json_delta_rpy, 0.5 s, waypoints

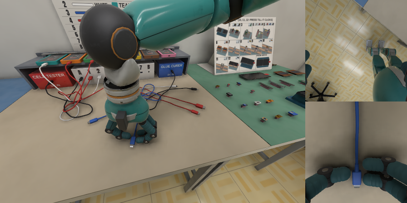R 313 -136 -1, 0 0 -100, -74 -68 0, 14, tips 0 -16 129, 12 16 130, -12 16 130. L 346 331 490, 0 0 -100, 0 -100 0, 126, tips 0 75 145, 12 -74 147, -12 -74 147. Base. Head -46 39. Camera 167 -61 256, 54 -56 -63, -72 -70 0

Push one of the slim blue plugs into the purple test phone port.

{"right": {"position": {"x": -0.2, "y": -0.3, "z": -2.1}, "rotation": {"roll": -0.1, "pitch": 0.0, "yaw": -0.1}, "grip": 0.00, "thumb": {"thumb_x": 0.0, "thumb_y": 10.1, "thumb_z": -5.8}, "index": {"index_x": 0.0, "index_y": -9.4, "index_z": -4.2}, "middle": {"middle_x": 0.0, "middle_y": -9.6, "middle_z": -3.9}}, "left": {"position": {"x": 0.3, "y": -0.2, "z": 0.3}}, "base": {"forward": 0.1, "left": -0.2, "turn_left": 0.0}, "head": {"pan": 0.1, "tilt": 0.0}}
